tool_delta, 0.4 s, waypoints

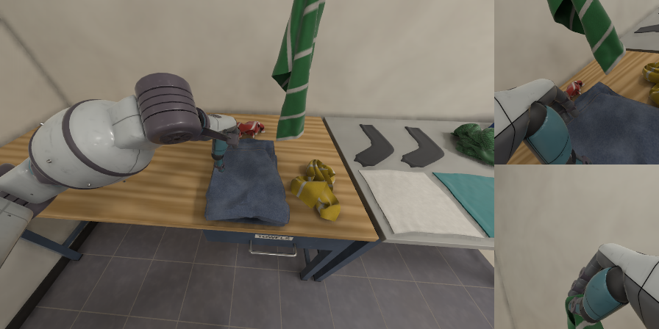R 155 -119 497, -89 36 29, 7 -51 86, 0, tips 20 48 153, 30 65 155, 6 59 154. L -60 328 370, 3 99 13, -27 13 -95, 75, tips 21 -10 153, 30 -106 155, 6 -106 155. Base. Head 5 45. Camera 1325, 0 71 71, 100 0 0

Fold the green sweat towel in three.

R500500500t505529488i499478490m501492496 L500500500500500500499t500500500i500500500m500500500 B479560498
